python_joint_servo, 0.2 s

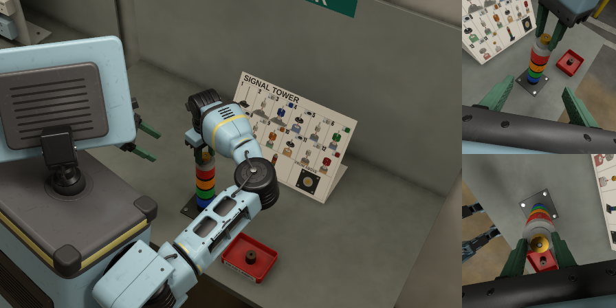R joints 112 8 -98 80 102 -86 -15, 472 14 260, 0 0 -100, 100 -8 0, 40. L joints 47 49 -29 142 64 -76 17, 382 131 289, 47 -61 -64, -79 -62 1, 80. Torso joints 504. Base. Camera -337 -739 1521, 51 42 -75, 65 -76 3
right.servo_j([1.948, 0.135, -1.705, 1.395, 1.775, -1.499, -0.254])
right.gripper.move(0.040)
left.servo_j([0.820, 0.847, -0.500, 2.471, 1.124, -1.324, 0.290])
left.gripper.move(0.080)
torso.move(0.504)
base.move(0.000, 0.000, 0.000)

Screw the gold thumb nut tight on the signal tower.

right.servo_j([1.942, 0.138, -1.683, 1.400, 1.757, -1.516, -0.766])
left.servo_j([0.828, 0.847, -0.496, 2.476, 1.126, -1.329, 0.294])
torso.move(0.503)
